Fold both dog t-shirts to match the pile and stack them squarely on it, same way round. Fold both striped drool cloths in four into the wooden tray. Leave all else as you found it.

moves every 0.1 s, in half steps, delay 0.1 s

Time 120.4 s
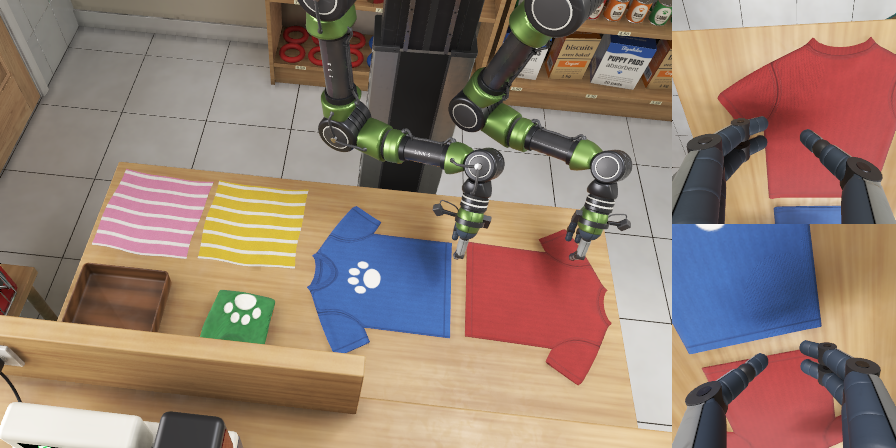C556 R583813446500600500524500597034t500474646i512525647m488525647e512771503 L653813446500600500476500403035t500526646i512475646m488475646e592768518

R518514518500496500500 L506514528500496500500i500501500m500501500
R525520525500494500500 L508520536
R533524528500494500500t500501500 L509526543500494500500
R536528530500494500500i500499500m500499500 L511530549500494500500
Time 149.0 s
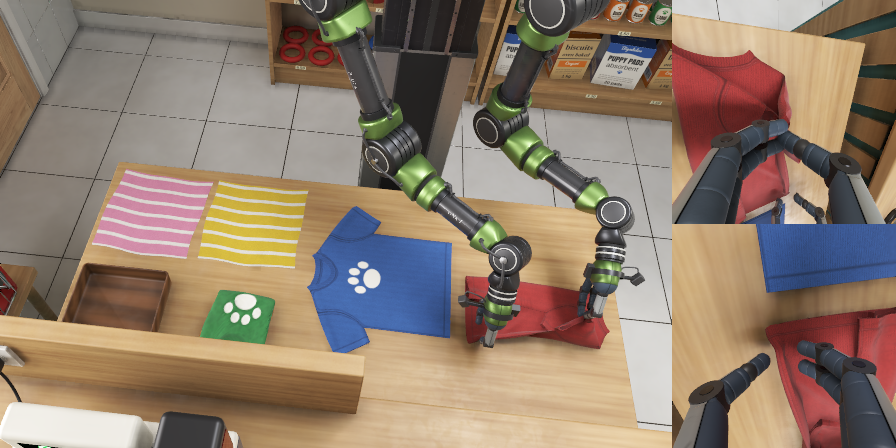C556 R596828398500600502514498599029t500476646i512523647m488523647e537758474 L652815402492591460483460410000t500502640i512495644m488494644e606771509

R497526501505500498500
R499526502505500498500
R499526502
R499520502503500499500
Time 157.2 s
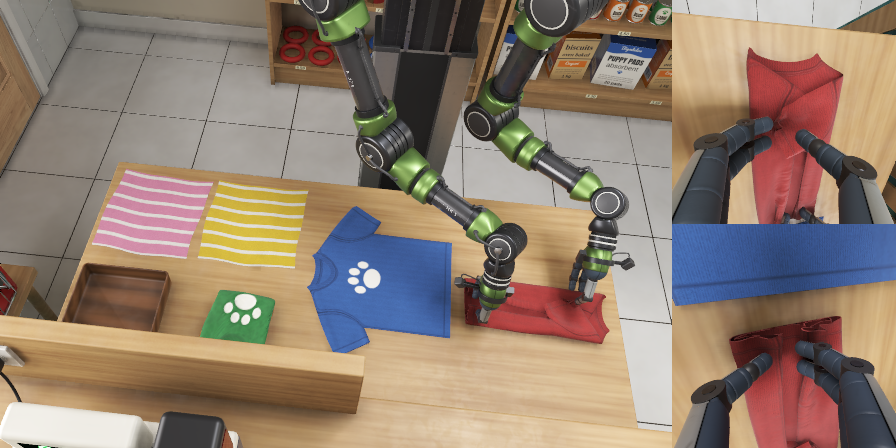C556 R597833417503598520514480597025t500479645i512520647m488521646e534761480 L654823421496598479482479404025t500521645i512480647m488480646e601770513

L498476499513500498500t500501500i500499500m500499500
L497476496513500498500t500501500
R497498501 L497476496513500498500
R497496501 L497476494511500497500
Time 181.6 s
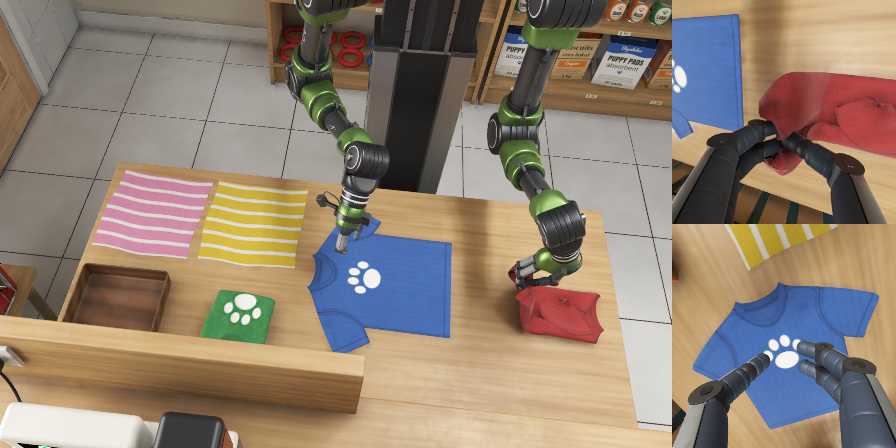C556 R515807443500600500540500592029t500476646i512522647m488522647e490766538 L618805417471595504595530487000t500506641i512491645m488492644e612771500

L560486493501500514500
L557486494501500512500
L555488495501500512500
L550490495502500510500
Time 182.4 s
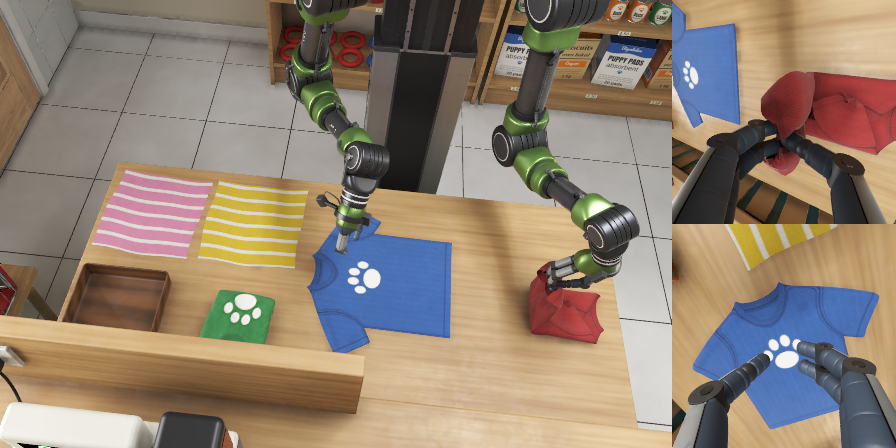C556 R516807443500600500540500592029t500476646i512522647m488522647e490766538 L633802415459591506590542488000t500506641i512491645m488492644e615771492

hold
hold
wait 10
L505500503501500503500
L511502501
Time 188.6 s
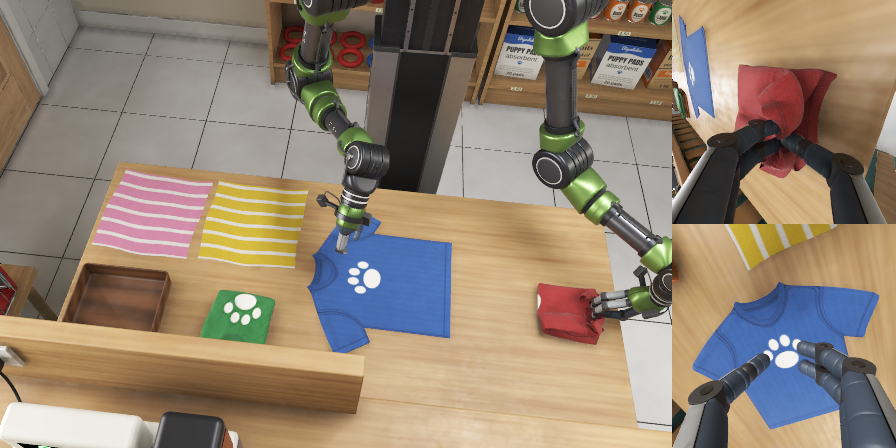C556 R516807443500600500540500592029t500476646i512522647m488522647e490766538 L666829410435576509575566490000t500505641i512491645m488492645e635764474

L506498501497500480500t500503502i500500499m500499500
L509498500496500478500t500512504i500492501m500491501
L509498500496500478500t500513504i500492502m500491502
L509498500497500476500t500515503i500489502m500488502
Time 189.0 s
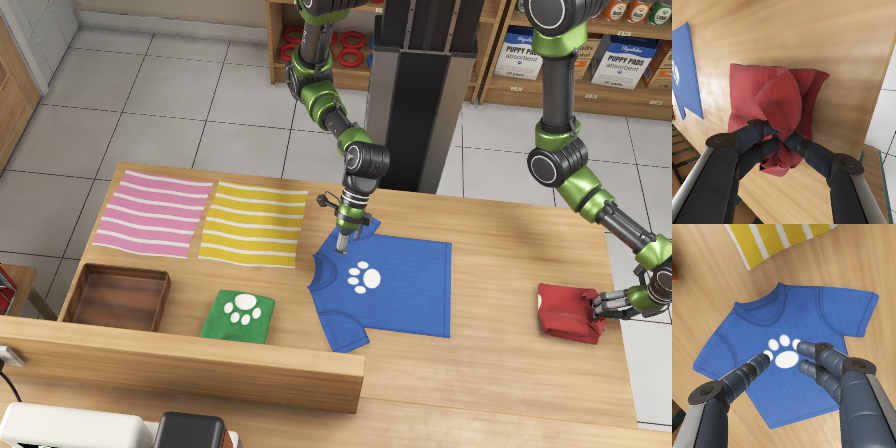C556 R516807443500600500540500592029t500476646i512522647m488522647e490766538 L667829410442581508581558489003t500509643i512489645m488490645e632766476

L509496500497500476500t500507501i500495501m500495501
L506498501496500478500t500506500i500494500m500494500
L506498501496500482500
L504498500497500485500t500503500i500496500m500496500
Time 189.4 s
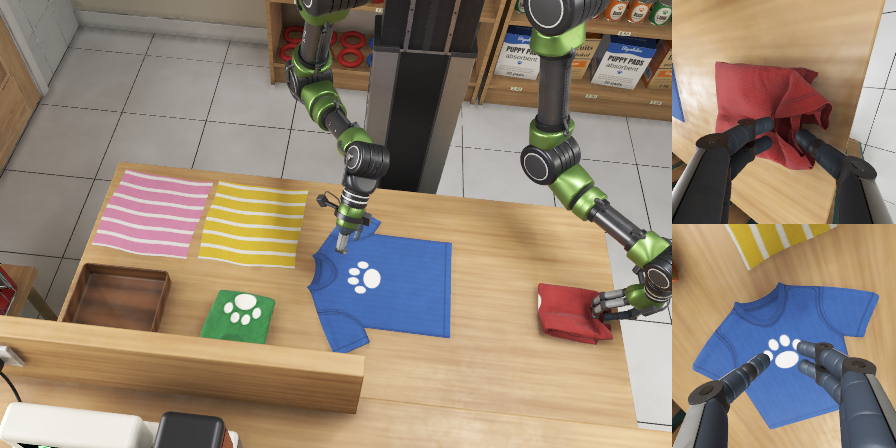C556 R516807443500600500540500592029t500476646i512522647m488522647e490766538 L669829410453588507587547488025t500522646i512480647m488480647e629767478

hold
L502498501499500493500
hold
hold
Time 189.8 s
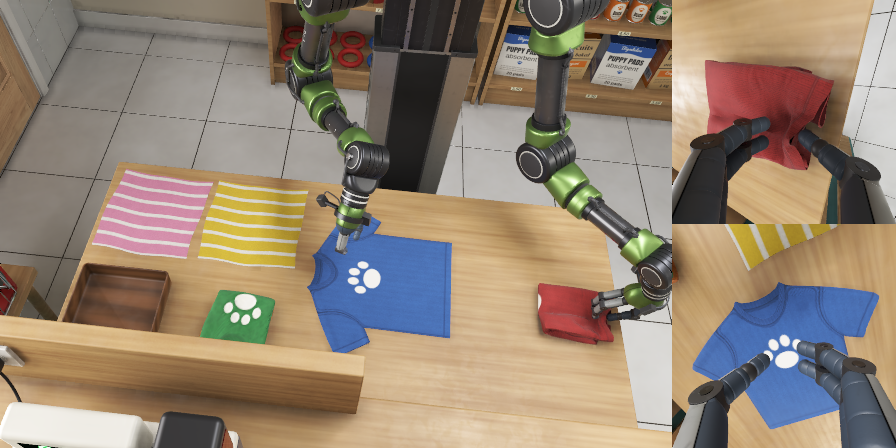C556 R516807443500600500540500592029t500476646i512522647m488522647e490766538 L670829410459591506590541487031t500525646i512477647m488476647e627768480

hold
L502498501
L506498501
L513496500499500497500
L518494500498500495500
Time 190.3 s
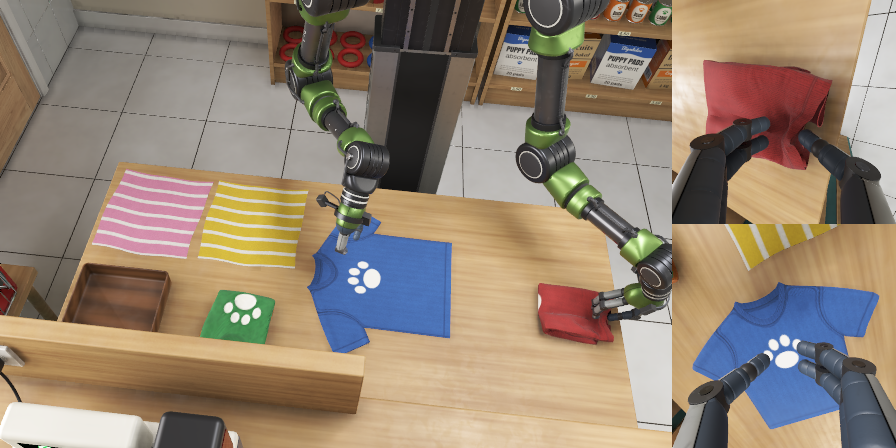C556 R516807443500600500540500592029t500476646i512522647m488522647e490766538 L670829410460591506591541487031t500525646i512476647m488476647e627768480

L521490500499500493500
L521488500499500493500
L517488498499500493500
L513486500497500492500
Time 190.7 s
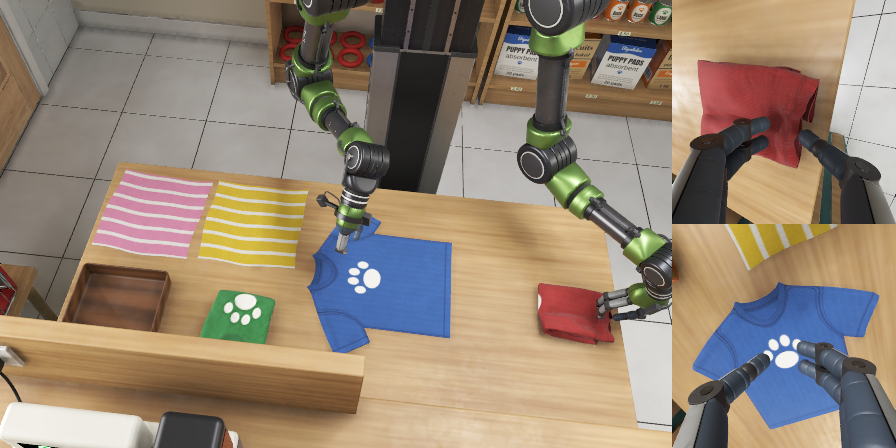C556 R516807443500600500540500592029t500476646i512522647m488522647e490766538 L673828409462593505592538487031t500525646i512476647m488476647e628767479

L506482501498500490500
L501476503498500490500t500501500i500499500m500499500
L494466503498500490500
L491460504498500490500t500502500i500498500
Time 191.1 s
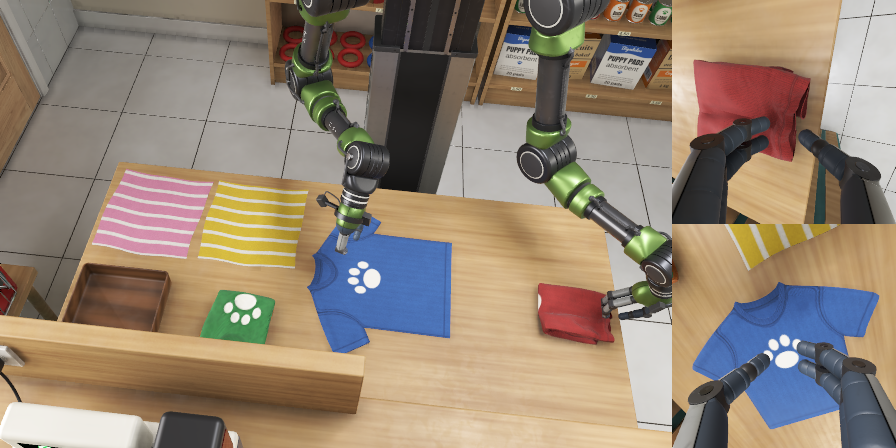C556 R516807443500600500540500592029t500476646i512522647m488522647e490766538 L675826409467594505593534487032t500525646i512476647m488476647e627768480

L486454504498500490500m500499500
L484454505498500490500m500499500
L483458507498500490500m500499500
L481466506498500490500t500501500i500499500m500498500
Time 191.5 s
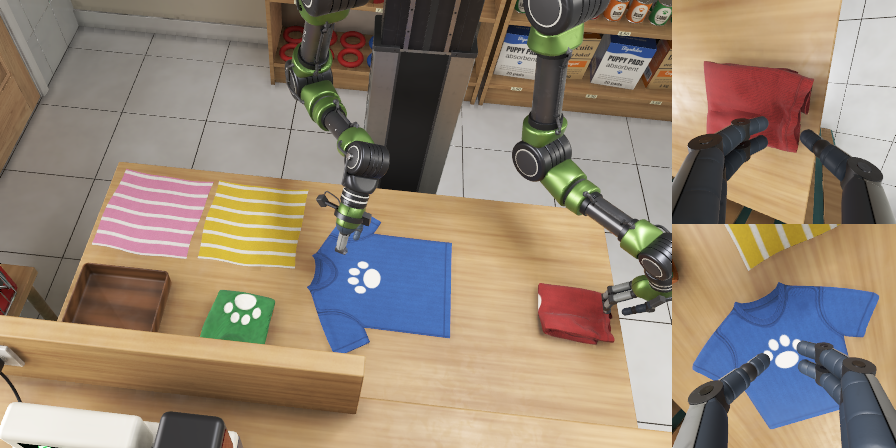C556 R516807443500600500540500592029t500476646i512522647m488522647e490766538 L674820409472596504595528487035t500527646i512475647m488475647e625768481

L478474507498500490500m500499500
L474484507498500490500t500501500i500499500m500499500
L466488509498500490500t500501500i500499500m500499500
L460490508498500490500t500501500i500498500m500498500
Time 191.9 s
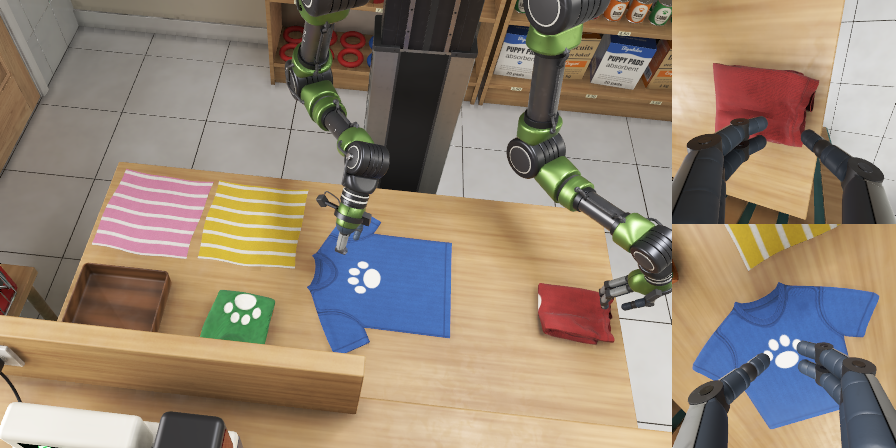C556 R516807443500600500540500592029t500476646i512522647m488522647e490766538 L671815410477597503596523487037t500528646i512474647m488474647e622769484

L450492510498500490500t500501500
L445494510498500490500t500502500
L440494511499500488500
L438494510499500488500i500499500m500499500
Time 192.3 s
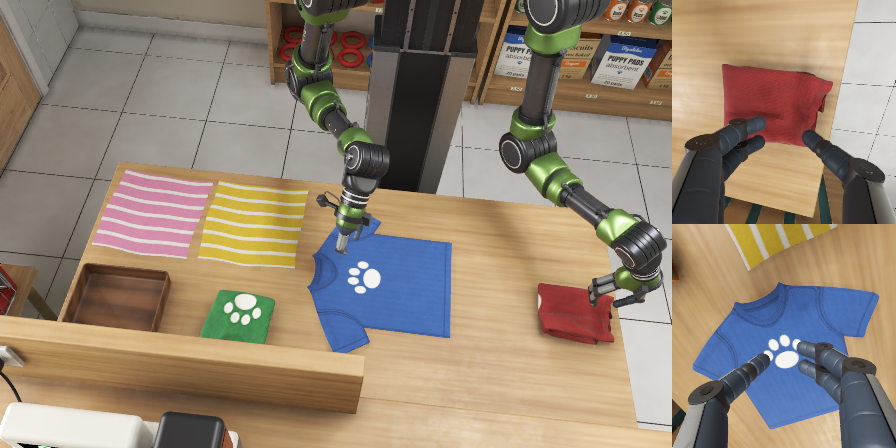C556 R516807443500600500540500592029t500476646i512522647m488522647e490766538 L664814411482598502597518486040t500529646i512472647m488472647e619770488

L435494511498500490500
L434494510498500490500t500501500i500499500m500499500
L434496513498500490500
L435496511498500490500t500501500i500499500m500499500
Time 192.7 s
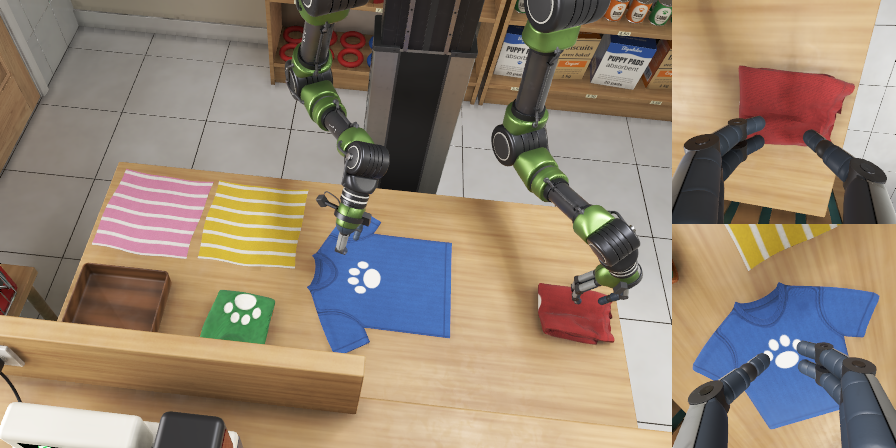C556 R515807443500600500540500592029t500476646i512522647m488522647e490766538 L655814412489599502598512486042t500530646i512471647m488471647e615771494

L440496511497500492500
L445496510499500493500
L452496509498500495500
L461496506498500495500t500501500i500499500m500499500
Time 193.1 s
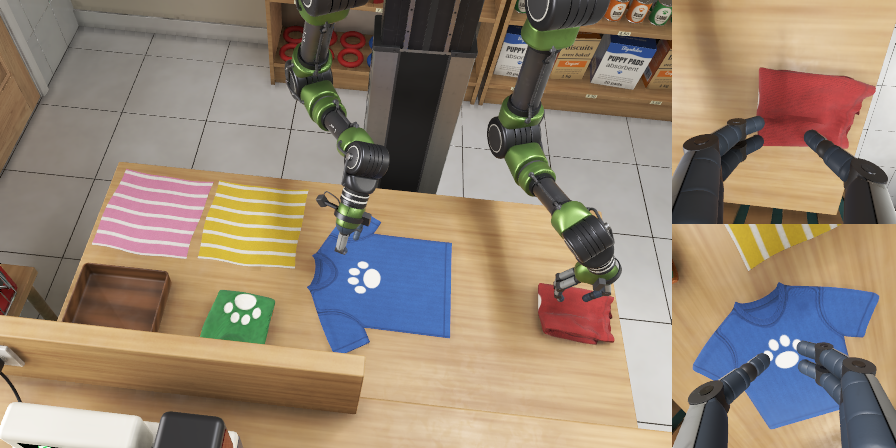C556 R515807443500600500540500592029t500476646i512522647m488522647e490766538 L645813414494600501599506486043t500531646i512471647m488471647e613771499

L470498505
L478498504
hold
hold
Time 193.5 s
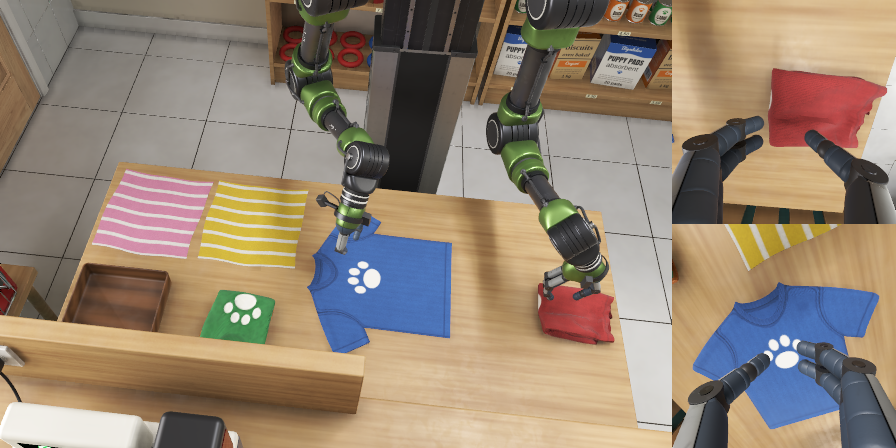C556 R515807443500600500540500592029t500476646i512522647m488522647e490766538 L640813414496600500599504486045t500532646i512470647m488470647e612771501

hold
L499500502
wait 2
L498502504499500497500
L496506503500500496500t500499500i500501500m500501500
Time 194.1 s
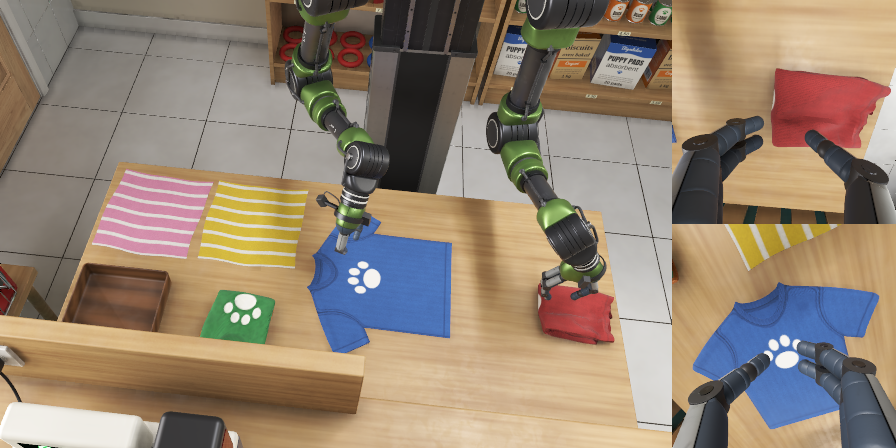C556 R515807443500600500540500592029t500476646i512522647m488522647e490766538 L639813414496600500599504486045t500532646i512470647m488470647e612771501

L494514503499500493500
L492520503498500490500
L492528503498500487500t500499500
L491534504498500487500i500501500m500501500
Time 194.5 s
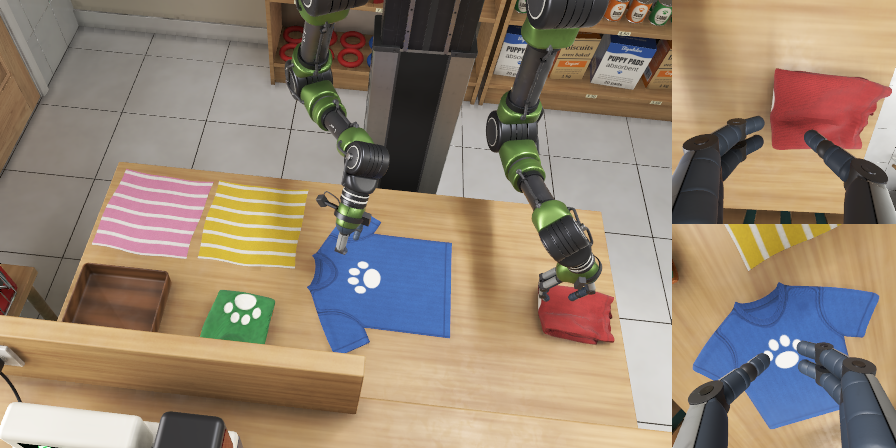C556 R515807443500600500540500592029t500476646i512522647m488522647e490766538 L638815415500600500599500486043t500531646i512471647m488470647e612771502

L489538503499500486500t500499500
L489538503498500487500t500499500
L491536504499500488500
L494534503497500492500
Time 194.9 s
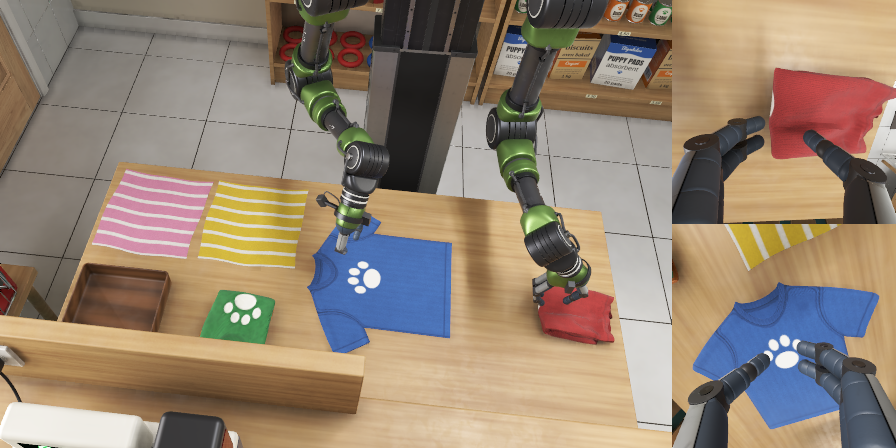C556 R515807443500600500540500592029t500476646i512522647m488522647e490766538 L637821415507600499599493486042t500530646i512471647m488471647e612771504

L496532503498500495500
L499530502
L499528502499500497500
L499528502
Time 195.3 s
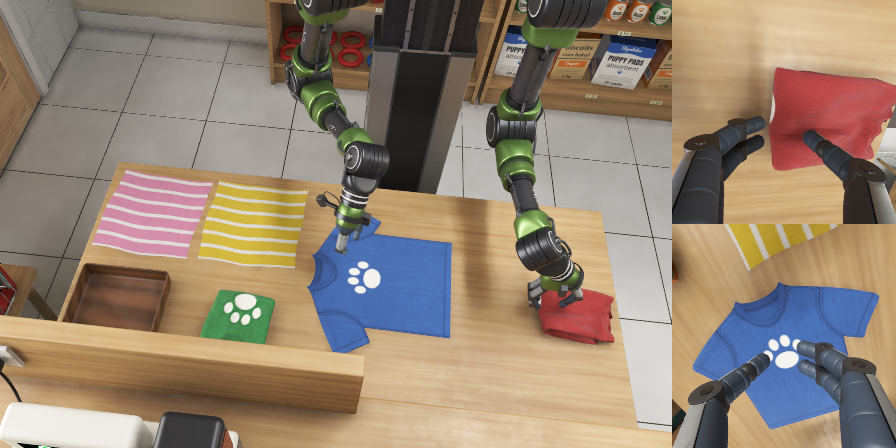C556 R515807443500600500540500592029t500476646i512522647m488522647e490766538 L637826415510599498599490487042t500530646i512471647m488471647e612771505

L499528502
L499528502499500497500
L500526500
L500524500
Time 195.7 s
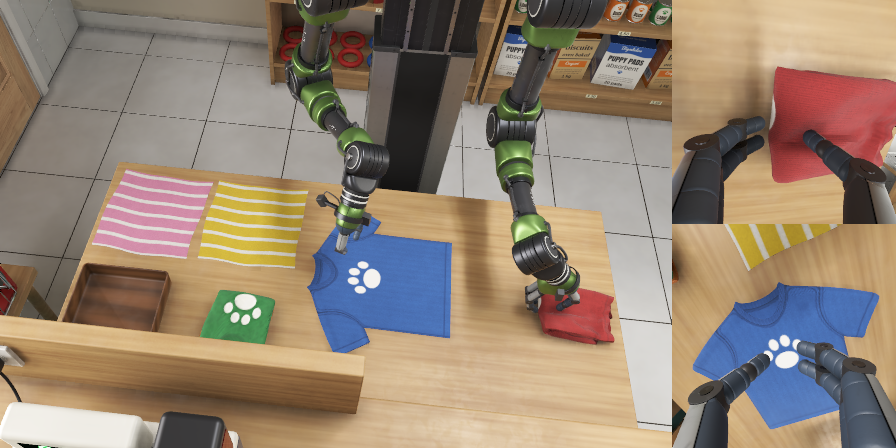C556 R515807443500600500540500592029t500476646i512522647m488522647e490766538 L637830415511599498598489486042t500530646i512471647m488471647e612771504

L499522502
L499518502
L499514502
L499510502
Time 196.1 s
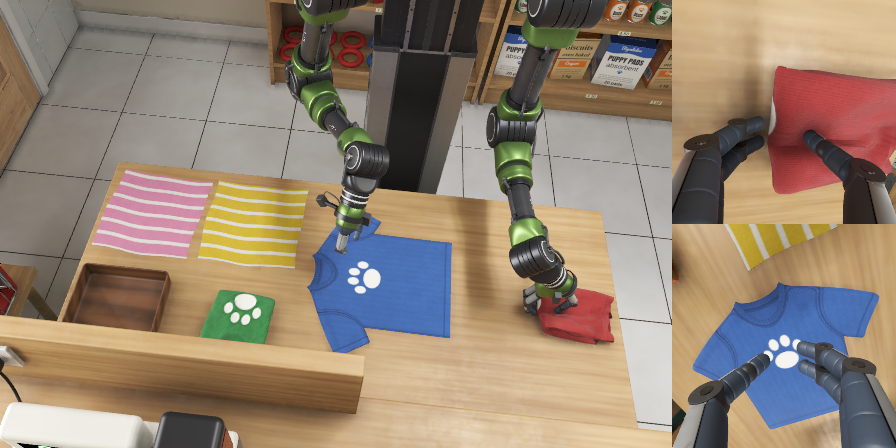C556 R515807443500600500540500592029t500476646i512522647m488522647e490766538 L637834415512599498598488486042t500530646i512471647m488471647e612771504

hold
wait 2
L504504502t500499500i500501500m500501500
L506506501t500495499i500504499m500504499
L509506500t500496500i500504500m500504500
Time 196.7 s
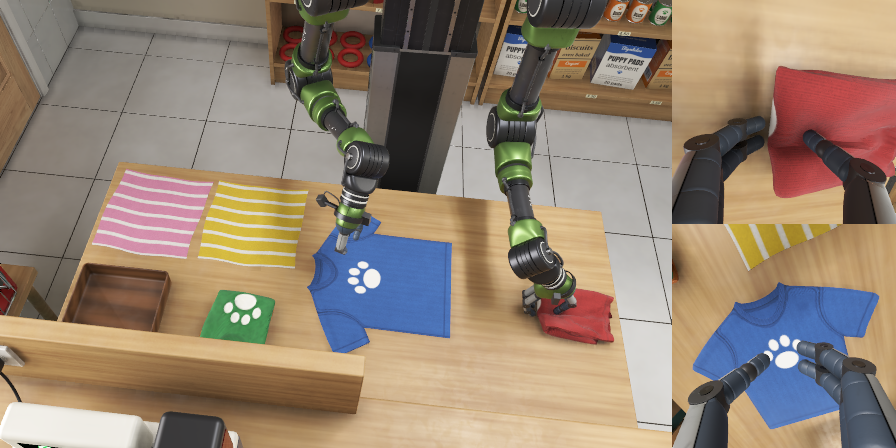C556 R515807443500600500540500592029t500476646i512522647m488522647e490766538 L636835415512599498598488487041t500530646i512471647m488471647e612771504

L512504499t500497499i500503499m500503499
L512504499t500492498i500506499m500506499
L512504499t500486496i500511497m500511497
L511504501t500486496i500512497m500512497
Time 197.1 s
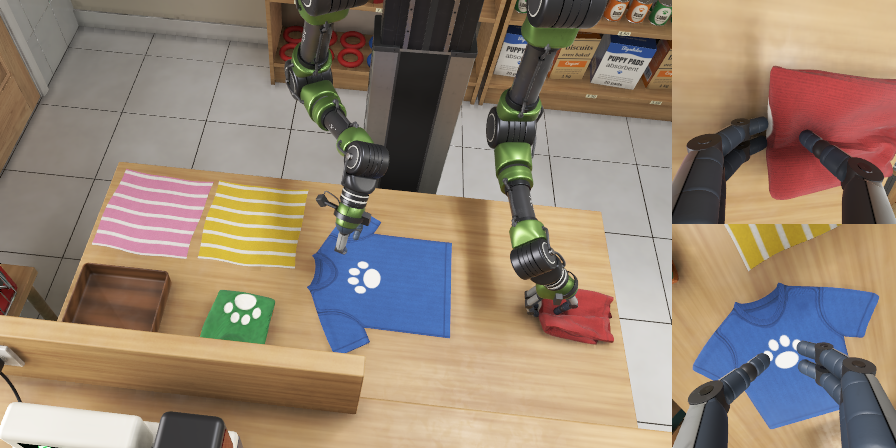C556 R515807443500600500540500592029t500476646i512522647m488522647e490766538 L638835415512599498598488487032t500524644i512476646m488476646e612771504

L509504500t500488496i500510497m500510497
L509504500t500491498i500508499m500507499
L509502500t500493498m500506499
L511502501t500494499i500507499
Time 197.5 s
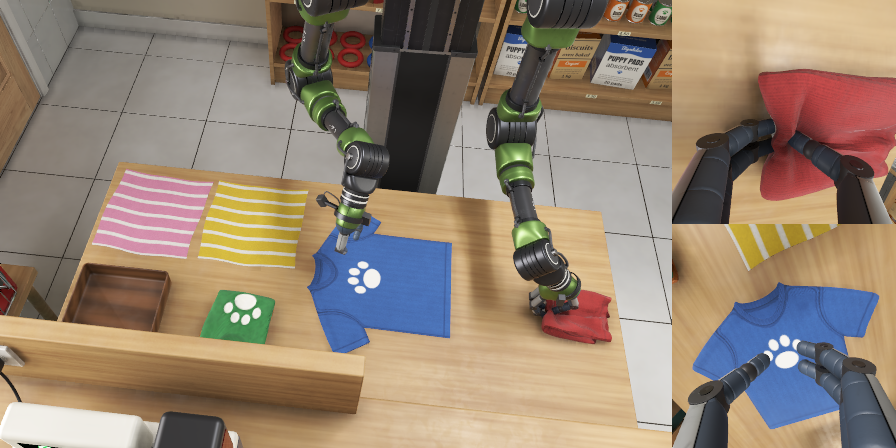C556 R515807443500600500540500592029t500476646i512522647m488522647e490766538 L639835414512599498598488486009t500512641i512486644m488487643e612771503

L511502501t500494499i500507498m500506499
L511504501t500494499i500508498
L511504501t500493498m500506499
L511504501i500509498m500506498
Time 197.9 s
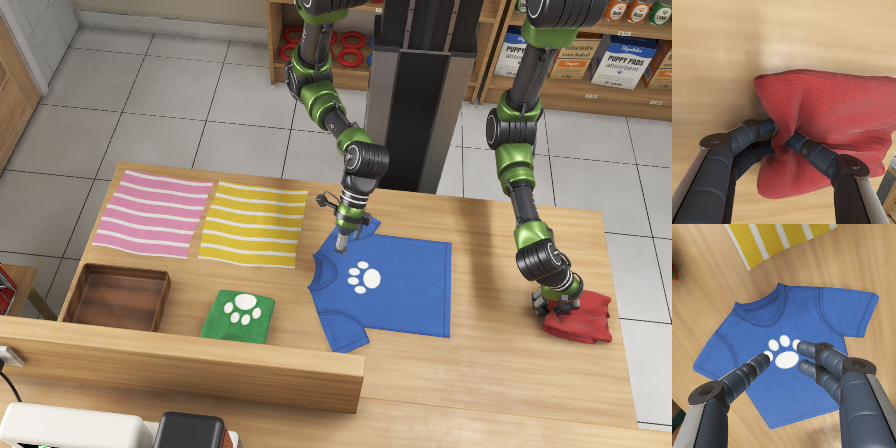C556 R515807443500600500540500592029t500476646i512522647m488522647e490766538 L641835414512599498598488486005t500510641i512487645m488489644e612771503

L512504502t500493498m500507498
L512504502
L511504501i500510497
L509504500t500492497m500507497
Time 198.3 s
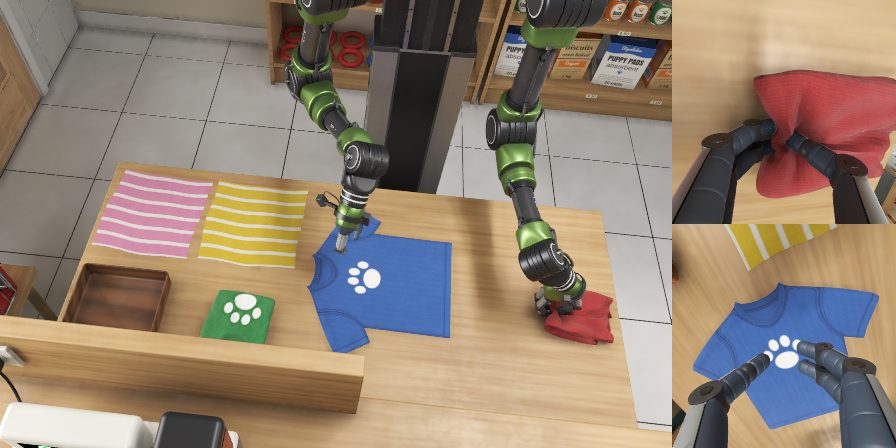C556 R515807443500600500540500592029t500476646i512522647m488522647e490766538 L642835414512599498598488486004t500509642i512487645m488489645e612771503

Lm500508497
hold
hold
hold
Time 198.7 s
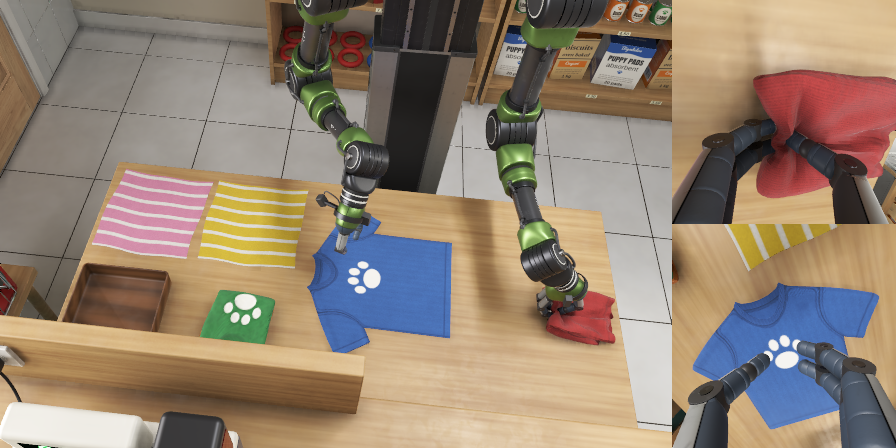C556 R515807443500600500540500592029t500476646i512522647m488522647e490766538 L643835414512599498598488486004t500509642i512487645m488489645e612771503

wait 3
L504502502
L504498502
L505488503501500503500
L508480502502500505500
L511470501501500507500i500510496
L511460501501500507500
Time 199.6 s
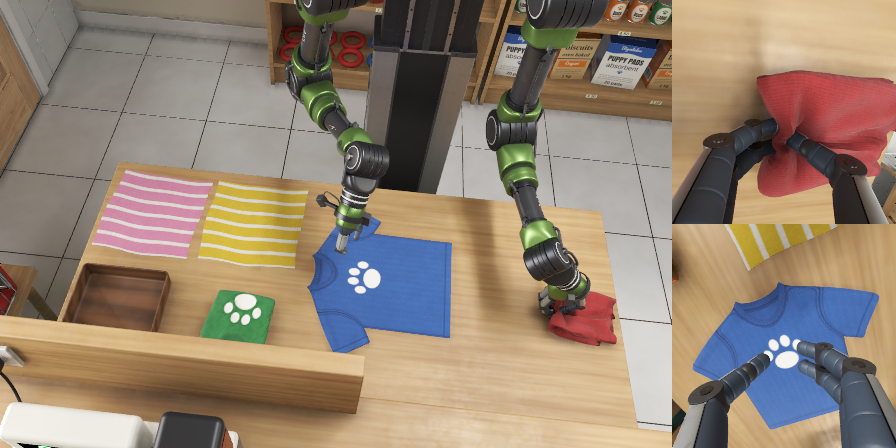C556 R515807443500600500540500592029t500476646i512522647m488522647e490766538 L644834414510599499599490486003t500509642i512488645m488490644e612771503

L512454499501500507500
L512450499503500508500t500491497
L512448499502500510500
L514446499502500510500
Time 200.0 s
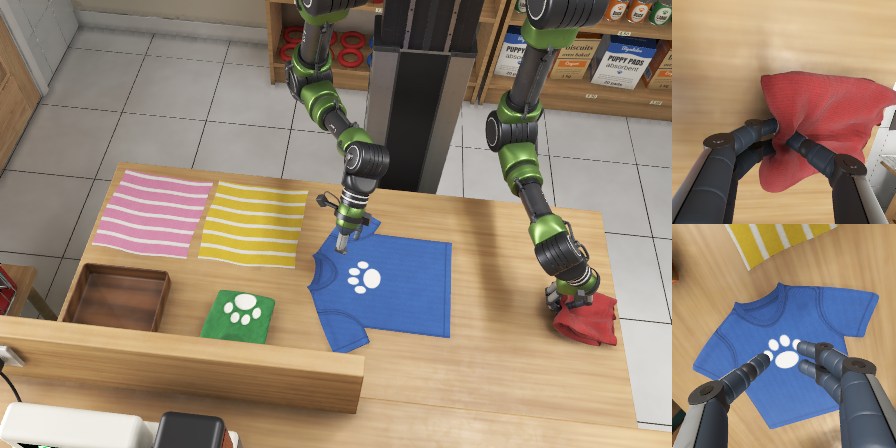C556 R515807443500600500540500592029t500476646i512522647m488522647e490766538 L645827414506600499599494486003t500509642i512488645m488490644e612771502

L513448500502500510500t500491496i500510496m500508497
L514452499502500510500
L514454499502500510500
L516458499500500509500
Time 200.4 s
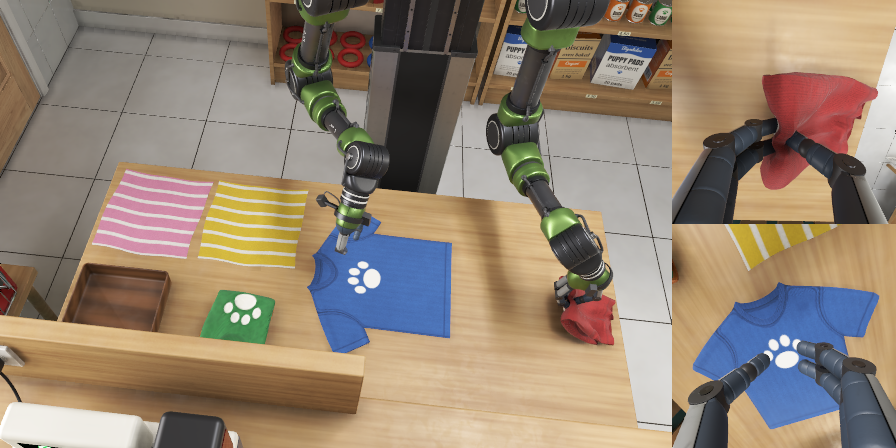C556 R515807443500600500540500592029t500476646i512522647m488522647e490766538 L647819413501600500599499486003t500509643i512488645m488490645e612771500

L518458500501500507500
L521460500501500507500
L523458499503500508500
L525460500502500510500
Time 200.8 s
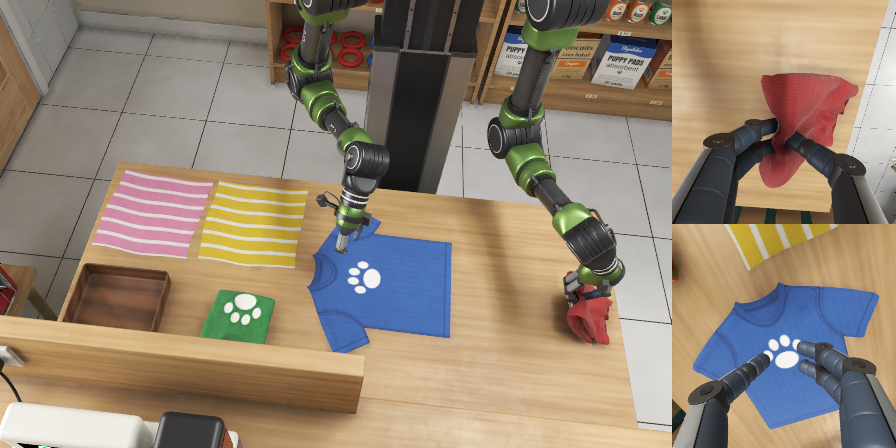C556 R515807443500600500540500592029t500476646i512522647m488522647e490766538 L650813413496600500599504486003t500509643i512488645m488490645e613771498

L526460498502500510500t500491496
L526460498502500510500
L524460497502500510500
L523460499502500510500
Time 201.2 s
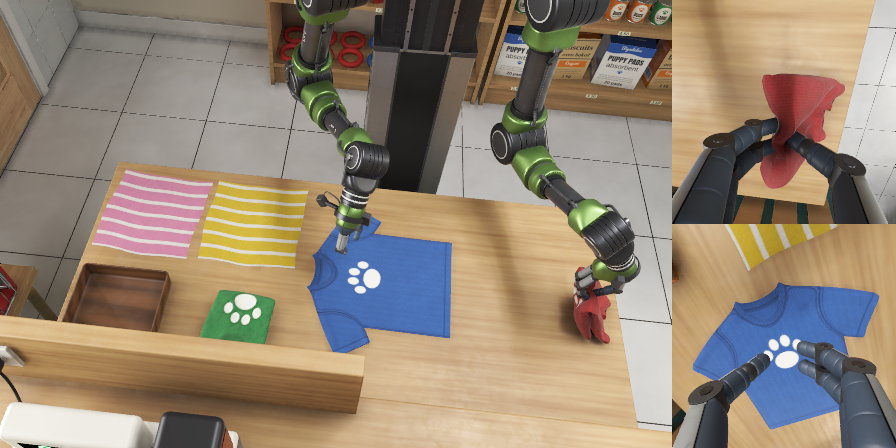C556 R515807443500600500540500592029t500476646i512522647m488522647e490766538 L654807413491600501599509486003t500509643i512488645m488490645e615771494

L519458499500500509500
L518458500500500509500
L513458500500500509500
L511458501502500510500
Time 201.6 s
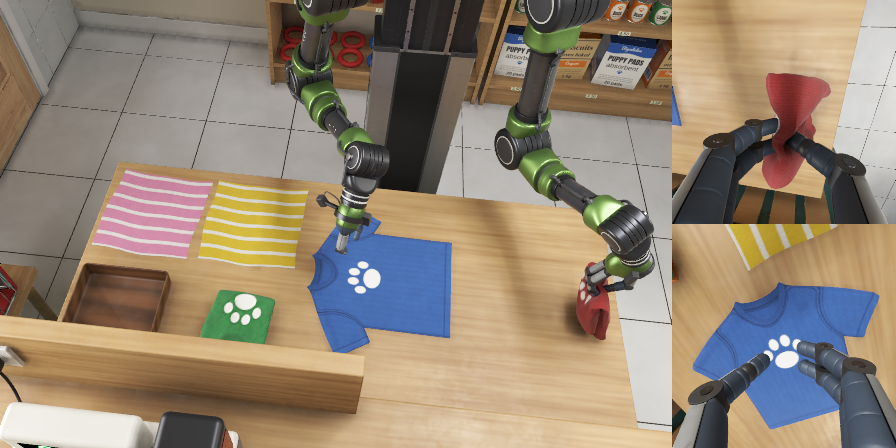C556 R516807443500600500540500592029t500476646i512522647m488522647e490766538 L657801412486599501598514487003t500509643i512488645m488490645e617771490

L504456502502498510500
L499452502503496511500
L496448503502494513500
L492446503502492513500
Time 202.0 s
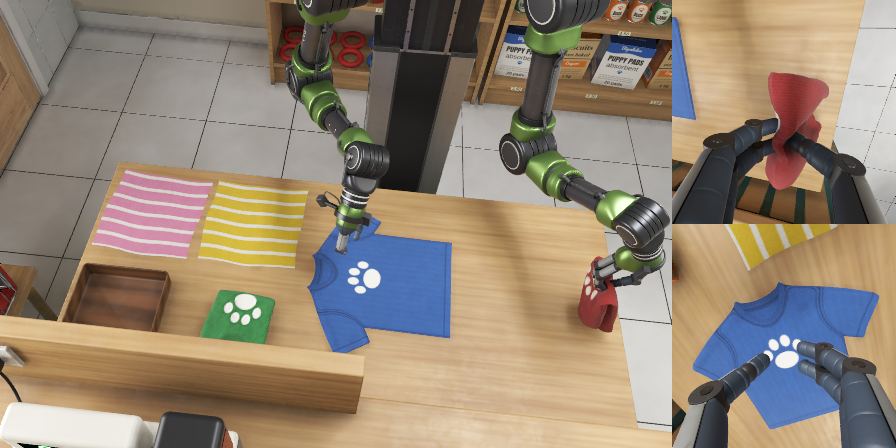C556 R516807443500600500540500592029t500476646i512522647m488522647e490766538 L658794412481598502597519488002t500509643i512488645m488491645e619770486

L489444503501488514500
L488446505501486512500
L488450505501486512500
L489460503499488511500
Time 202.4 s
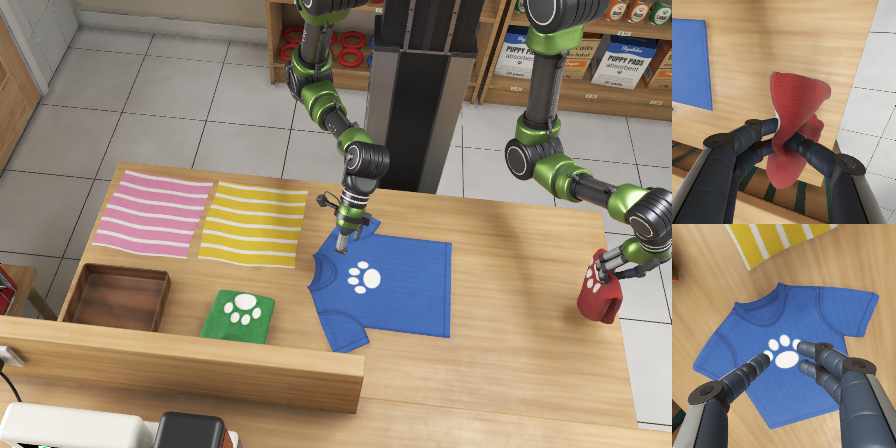C556 R516807443500600500540500592029t500476646i512522647m488522647e490766538 L656786412474597502596526494002t500509642i512488645m488491645e621769482

L492472503
L496484503500494504500
hold
hold
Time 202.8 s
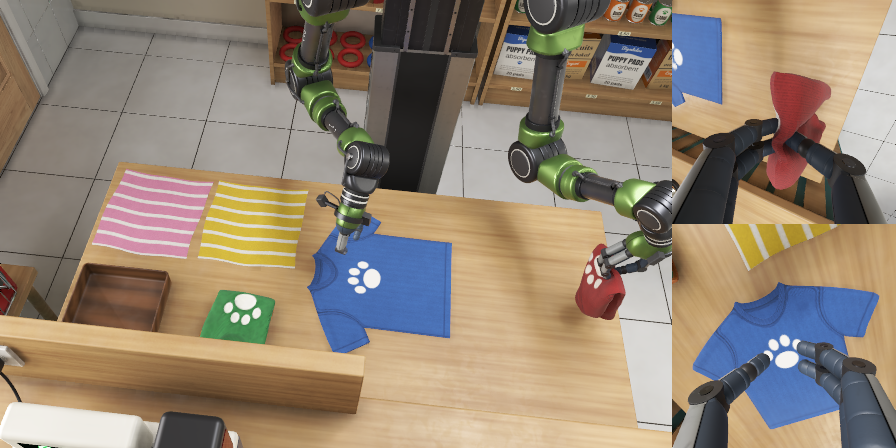C556 R516807443500600500540500592029t500476646i512522647m488522647e490766538 L655782412470596500595530498002t500509642i512488645m488491645e623768479

L499498502500500500500
hold
hold
hold
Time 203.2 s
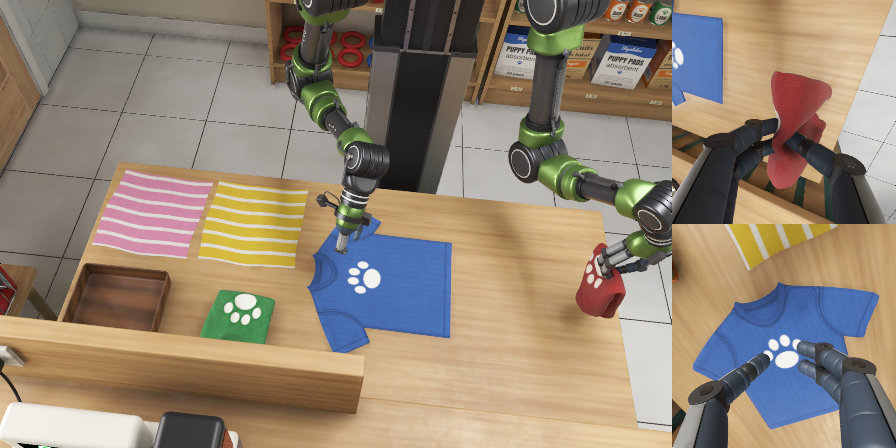C556 R516807443500600500540500592029t500476646i512522647m488522647e490766538 L655782412470595500595530499002t500509642i512488645m488491645e623768479

hold
hold
hold
hold
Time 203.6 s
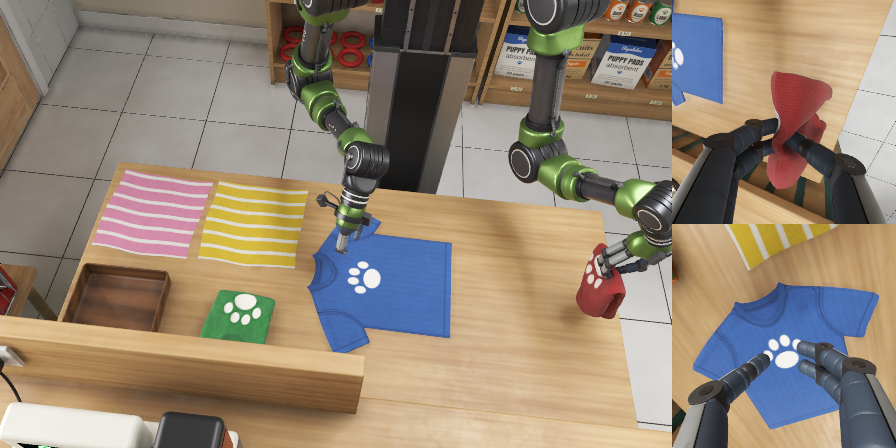C556 R516807443500600500540500592029t500476646i512522647m488522647e490766538 L655782412470595500595530498002t500509642i512488645m488491645e623768479

hold
hold
hold
hold
hold
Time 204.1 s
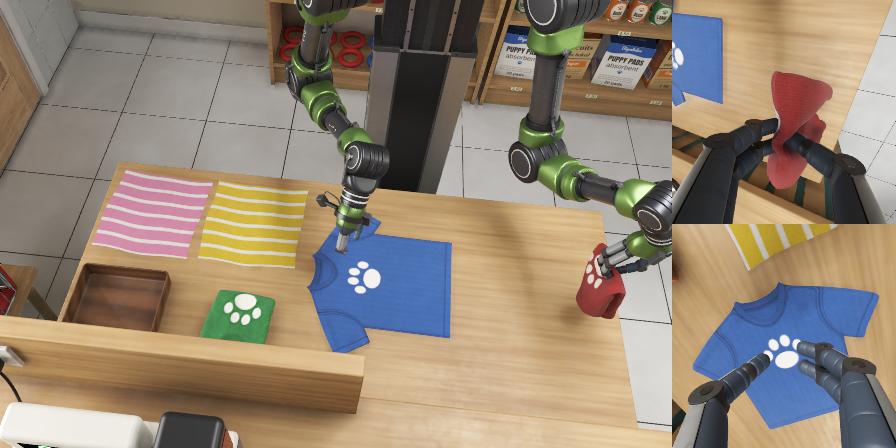C556 R516807443500600500540500592029t500476646i512522647m488522647e490766538 L655782412470595500595530498002t500509642i512488645m488491645e623768479

hold
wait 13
R501494503 L499494502
R501482503e500484500 L499482502e500484500
R499464502e500466500 L499464502e500466500
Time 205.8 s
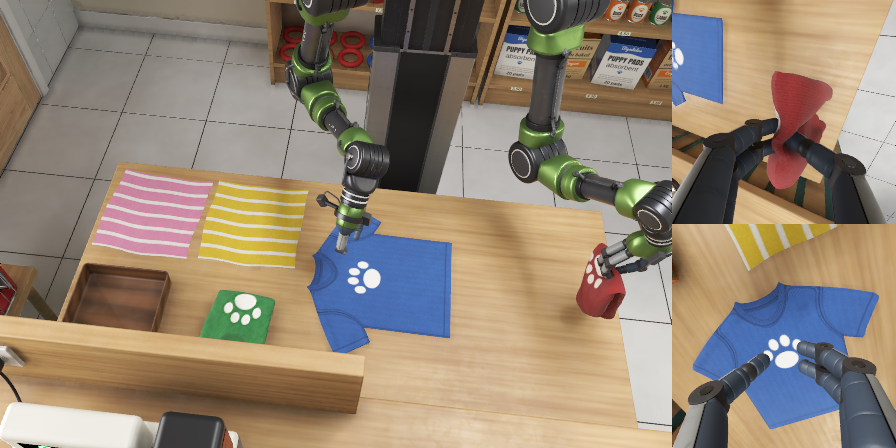C556 R516807443500600500540500592029t500476646i512522647m488522647e490766538 L655782412470595500595530498002t500509642i512488645m488491645e623768479

R499446502e500450500 L499444502e500450500
R499432502e501442498 L498430504e503440495
R499432502e500440500 L498430504e502440496
R499434502e500440500 L499432502e502440496
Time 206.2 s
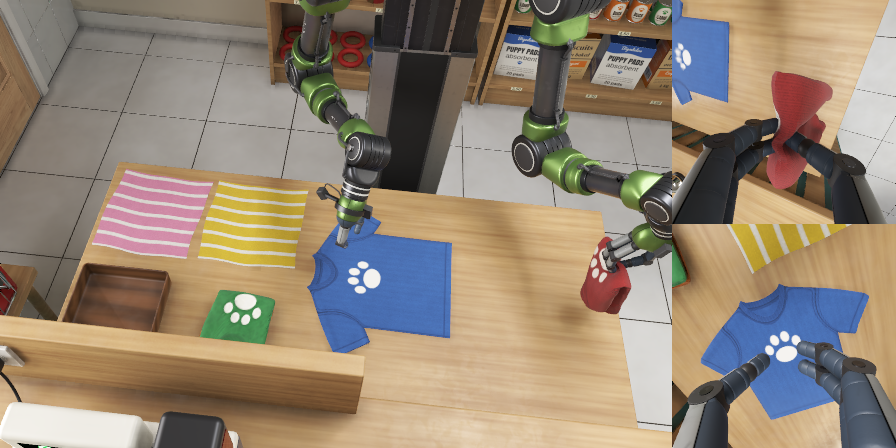C556 R516799443500600500540500592029t500476646i512522647m488522647e490760537 L655774412470595500595530498002t500509642i512488645m488491645e623762479

R499438502e500440500 L499438502e501440498
R499440502e500440500 L499440502e500440500
R499440502e500440500 L499440502e500440500
R499444502e499440502 L499442502e499440502
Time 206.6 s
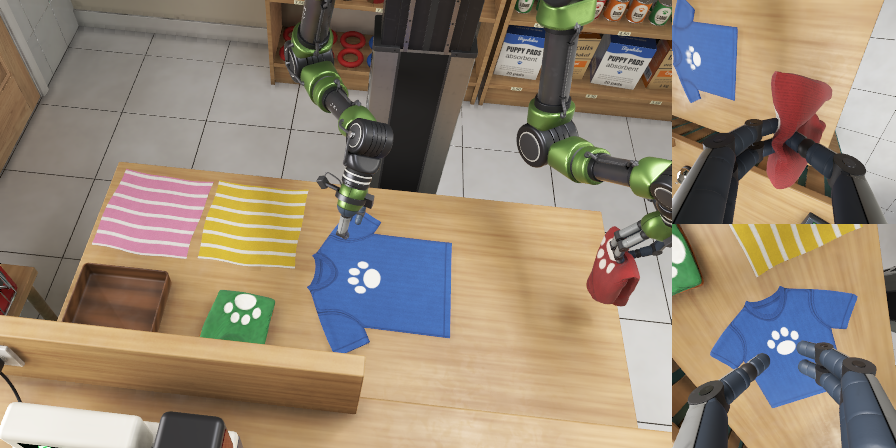C556 R516789443500600500540500592029t500476646i512522647m488522647e490751537 L655764412470595500595530498002t500509642i512488645m488491645e623753478

R499454502e498440504 L499452502e497442505
R499470502
L500484504
hold
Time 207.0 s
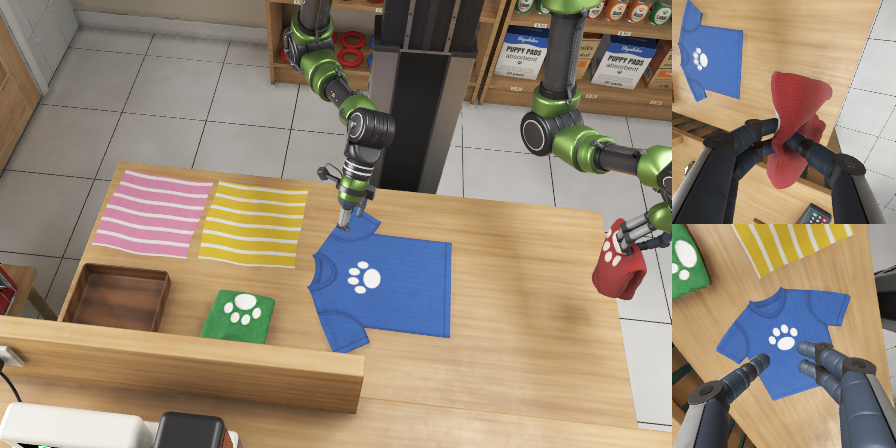C556 R516782443500600500540500592029t500476646i512522647m488522647e490742537 L655757412470595500595530498002t500509642i512488645m488491645e623744479

hold
L499496502
hold
hold
hold
